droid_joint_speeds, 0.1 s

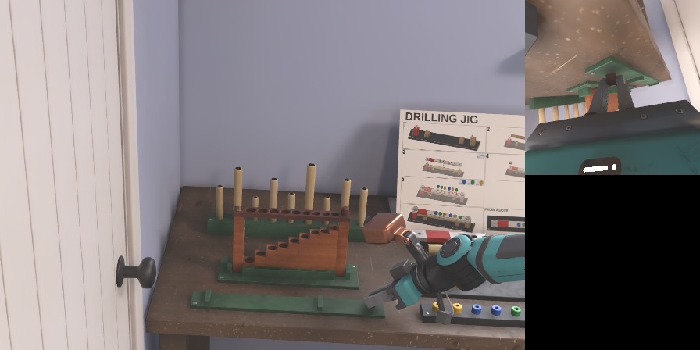R joints 35 -17 138 57 20 -70, 524 -248 32, 74 -17 -65, 23 97 0, 15. Camera 376 1211 1008, 23 -87 -44, -96 -28 3

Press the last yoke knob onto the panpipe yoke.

[-0.14, 0.07, -0.35, -0.75, 0.07, 0.89, 1.00]
